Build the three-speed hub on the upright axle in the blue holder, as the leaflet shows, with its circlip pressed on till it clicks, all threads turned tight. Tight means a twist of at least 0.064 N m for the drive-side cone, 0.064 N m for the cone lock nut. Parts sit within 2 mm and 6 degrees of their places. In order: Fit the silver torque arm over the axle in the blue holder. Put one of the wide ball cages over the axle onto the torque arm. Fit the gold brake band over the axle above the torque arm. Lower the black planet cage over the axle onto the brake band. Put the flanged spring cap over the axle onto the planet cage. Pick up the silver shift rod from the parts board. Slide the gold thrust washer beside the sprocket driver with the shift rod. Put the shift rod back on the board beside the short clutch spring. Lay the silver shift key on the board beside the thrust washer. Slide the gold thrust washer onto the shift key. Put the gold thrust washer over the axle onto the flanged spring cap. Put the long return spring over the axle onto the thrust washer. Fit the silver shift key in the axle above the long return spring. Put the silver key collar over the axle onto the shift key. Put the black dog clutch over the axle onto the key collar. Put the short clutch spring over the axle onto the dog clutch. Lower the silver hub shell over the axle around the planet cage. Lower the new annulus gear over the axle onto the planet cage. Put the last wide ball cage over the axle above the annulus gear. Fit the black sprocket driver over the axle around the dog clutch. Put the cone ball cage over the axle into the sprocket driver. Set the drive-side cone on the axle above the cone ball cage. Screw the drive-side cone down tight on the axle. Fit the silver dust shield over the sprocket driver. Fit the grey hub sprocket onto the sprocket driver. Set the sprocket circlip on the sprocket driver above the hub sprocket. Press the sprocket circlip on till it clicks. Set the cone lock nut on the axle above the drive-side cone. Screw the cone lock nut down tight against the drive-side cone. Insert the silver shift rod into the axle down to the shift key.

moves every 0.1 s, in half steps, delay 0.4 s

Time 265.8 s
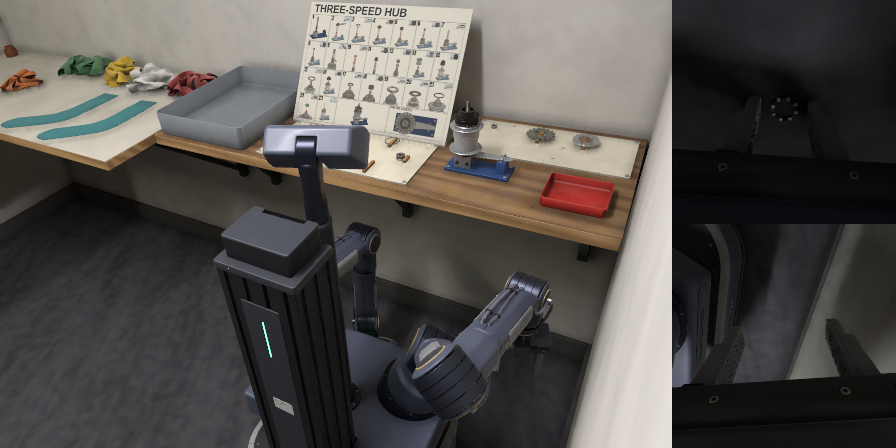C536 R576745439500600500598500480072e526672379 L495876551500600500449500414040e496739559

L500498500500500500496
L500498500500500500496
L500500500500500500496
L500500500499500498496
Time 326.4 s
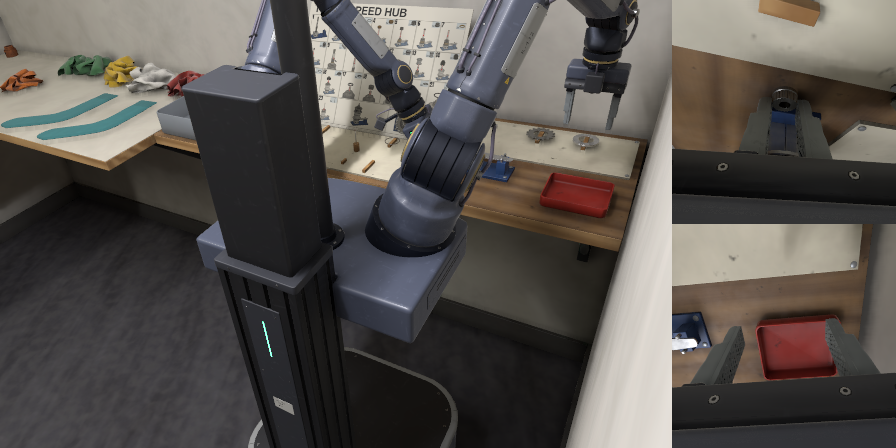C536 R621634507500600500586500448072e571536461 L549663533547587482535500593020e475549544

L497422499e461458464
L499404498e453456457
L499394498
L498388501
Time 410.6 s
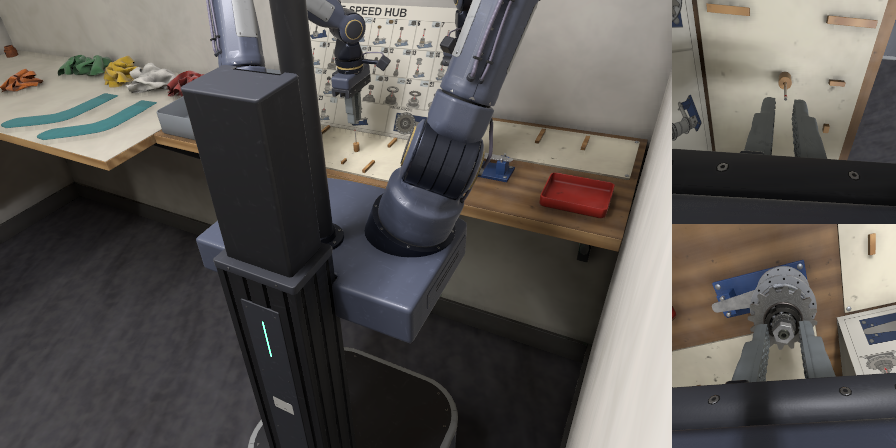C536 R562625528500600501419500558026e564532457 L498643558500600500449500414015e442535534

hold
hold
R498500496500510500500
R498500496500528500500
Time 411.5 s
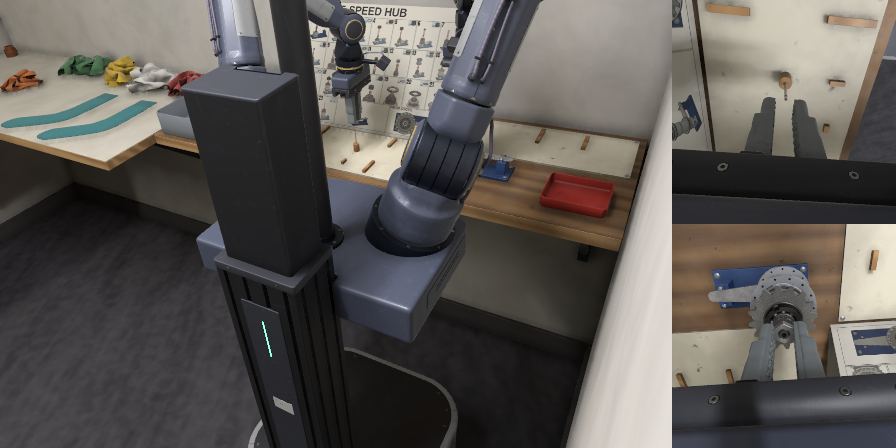C536 R562625528500600500415500553016e565532457 L498643558500600500449500414015e442535533

R499500498498620501500
R499500498500620500500
R499500498500620500500
R499500498500622500500
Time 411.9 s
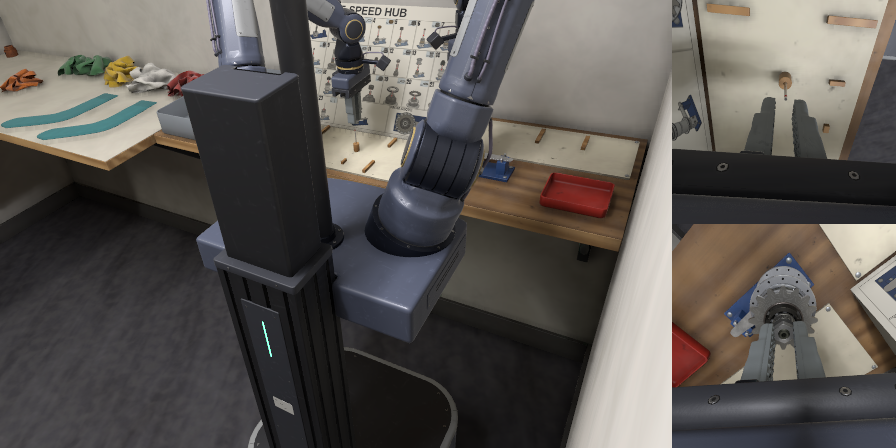C536 R562625528500600501471499596016e562531457 L498643558500600500449500414015e442535533

R499500498500620500500
R499500498500622500500e474494506
R499500498500620500500
R500500500500622500500
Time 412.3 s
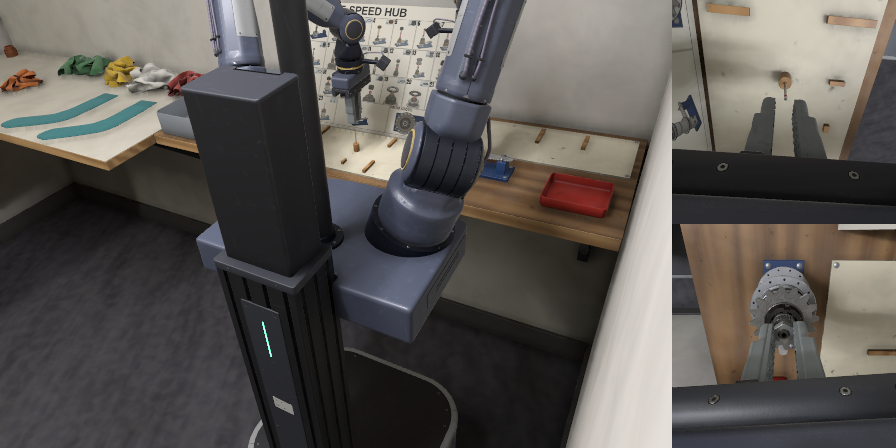C536 R562625528500600500553500585016e559530458 L498643558500600500449500414015e442535533

R500500500500622500500
R500500500502620499500
R500500500502622499500
R500500500500622500500
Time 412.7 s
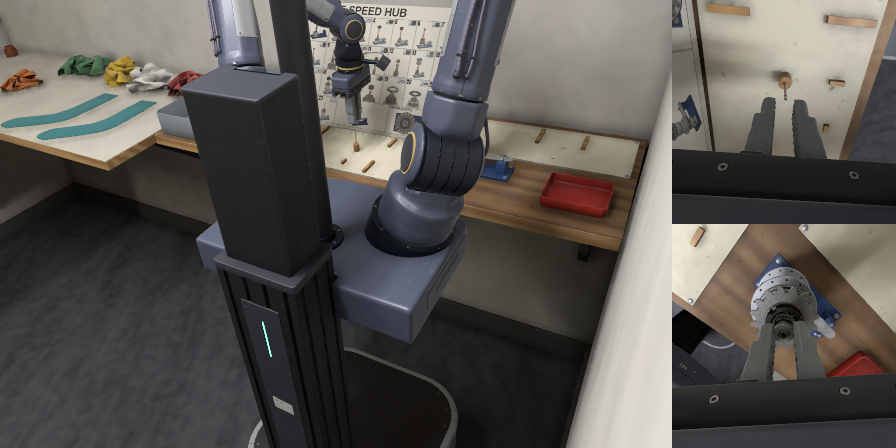C536 R562625528500600500599500517016e554529459 L497643558500600500449500414015e442535534

R500500500500620500500
R502500499502620499500e465496511
R502500499502620499500
R501500497502620499500
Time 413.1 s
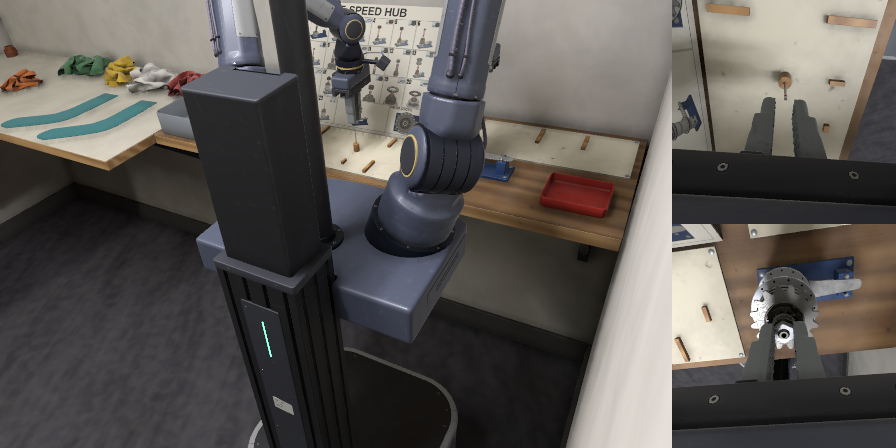C536 R562625528500600500577500437016e550528460 L498643558500600500449500414015e442535533

R501500497500622500500
R501500497500622500500
R501500497500622500500
R501500497500620500500
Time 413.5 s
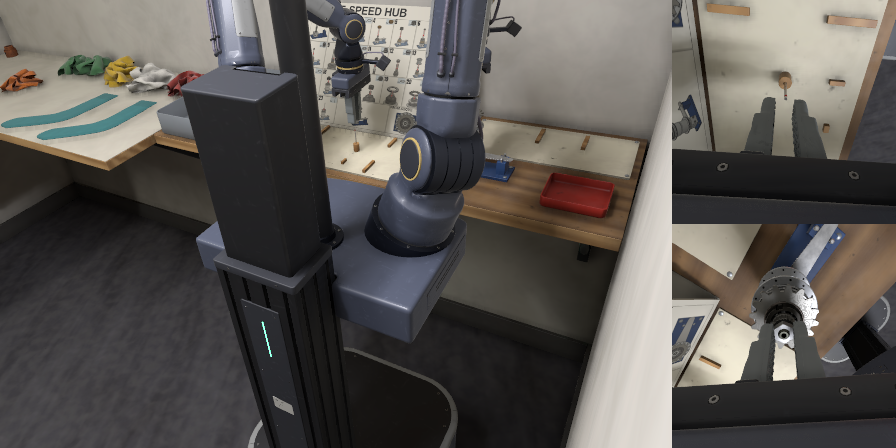C536 R562625528500600500504500400016e543527462 L497643558500600500449500414015e442535534

R501500497500620500500
R501500497499618498500
R500502496499618498500e439514529
R500502496500602500500e429520536
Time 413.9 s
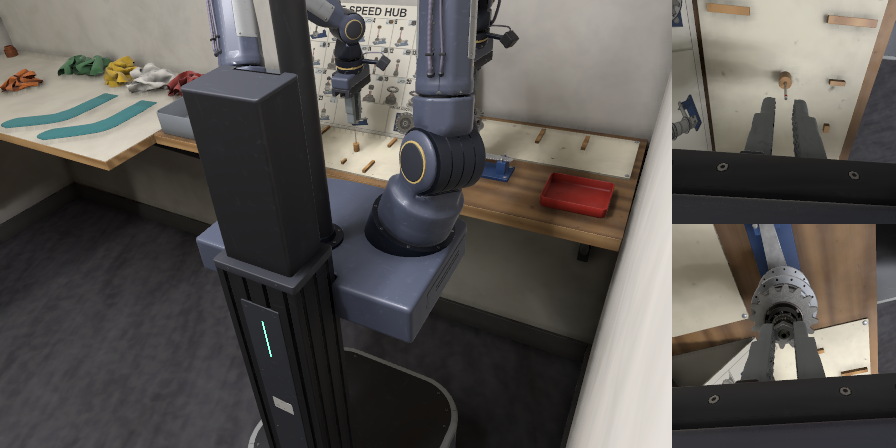C536 R562625528499600500427500432016e536527465 L497643558500600500449500414015e442535534

R500502496500576500500e426526540
R498500496500546500500e443524534
hold
hold
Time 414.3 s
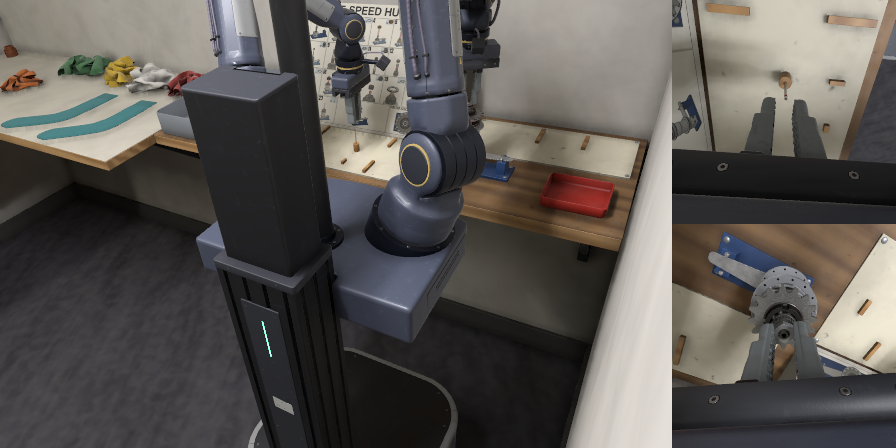C536 R562625528500600500400500510016e526529469 L497643558500600500449500414015e442535534

R498500496500500500500
hold
hold
R498500496498498501510
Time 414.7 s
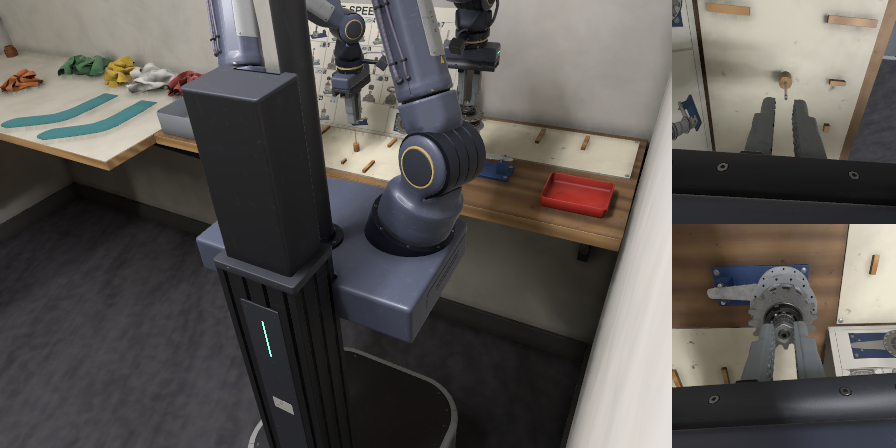C536 R562625528500600501411499546016e515533474 L497643558500600500449500414015e442535534

hold
hold
hold
R501500497502490499500e496504505
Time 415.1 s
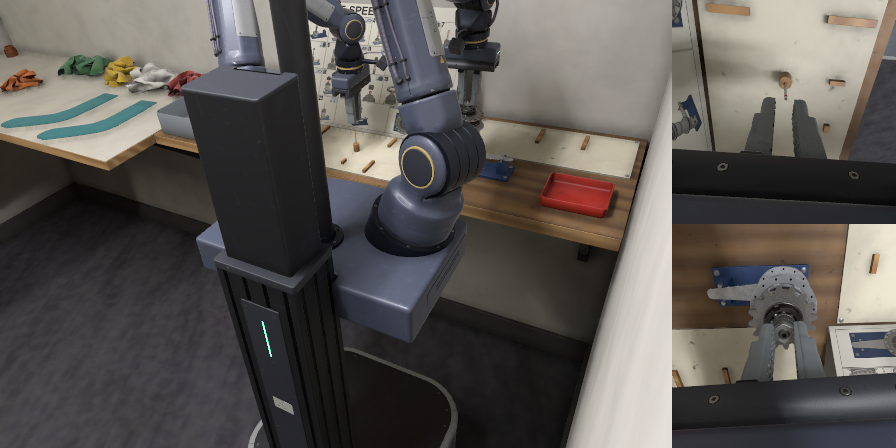C536 R562625528500600501412500547016e515533474 L498643558500600500449500414015e442535534

R502500499502472499500e492506506
R499500498500442500500
R499498498500412500500
R501498497500390500500
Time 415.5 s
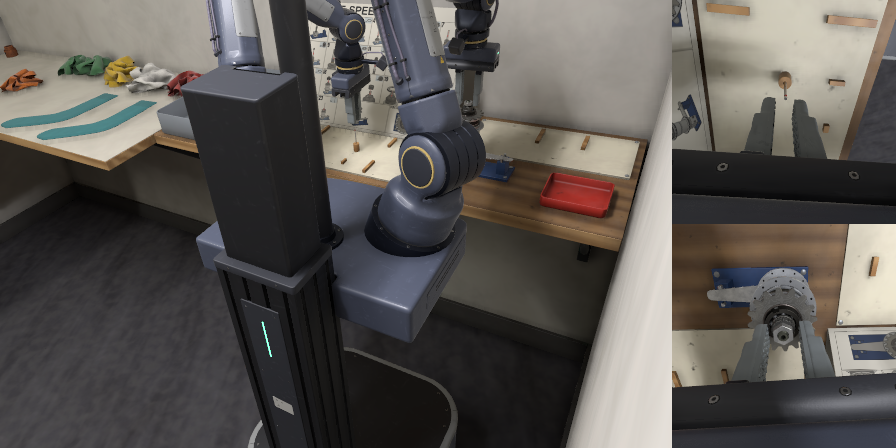C536 R562625528499600500411500546026e515533475 L497643558500600500449500414015e442535533

R501498497500380500500e567478468
R501498497500380500500
R501498497502380499500
R499498498502380499500
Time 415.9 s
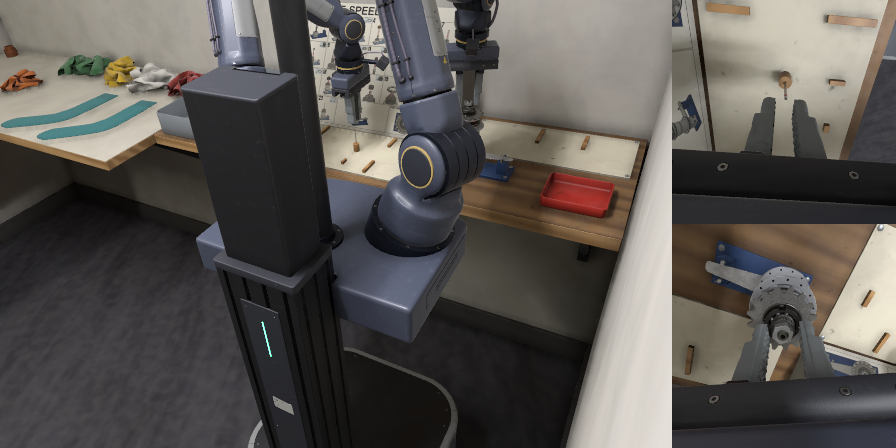C536 R562625528500600500400500500026e517532473 L497643558500600500449500414015e442535533

R499498498500380500500
R499498498500380500500
R501500497500380500500
R499500498500380500500
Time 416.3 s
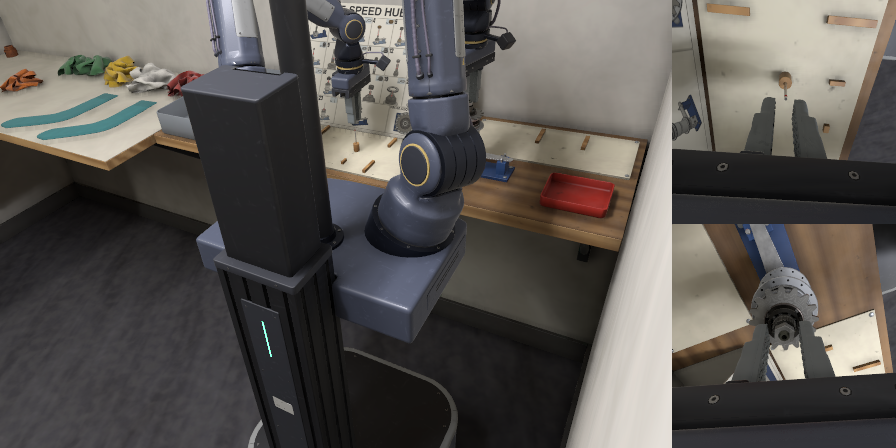C536 R562625528500600500434500425026e530528467 L498643558500600500449500414015e442535533

R499500498500380500500
R499498498500380500500
R501498497500382500500
R501498497500378500500
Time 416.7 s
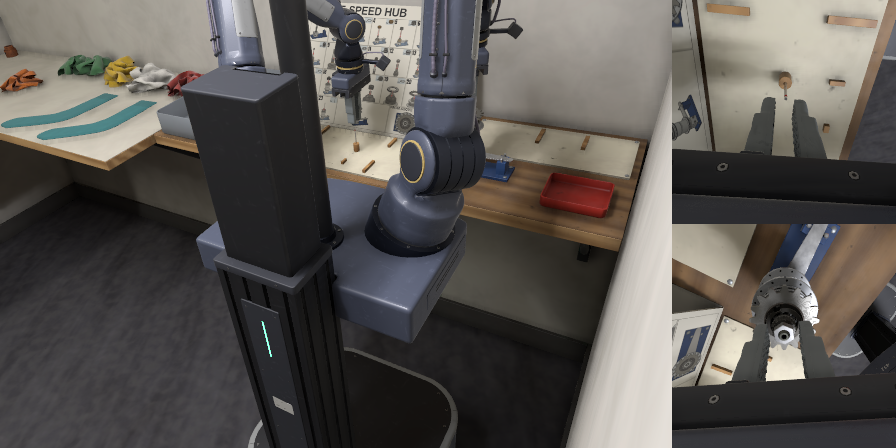C536 R562625528500600500513500401026e539527463 L498643558500600500449500414015e442535533

R499498498500380500500e521502496
R499498498500380500500
R499500498500380500500
R499500498502378499500
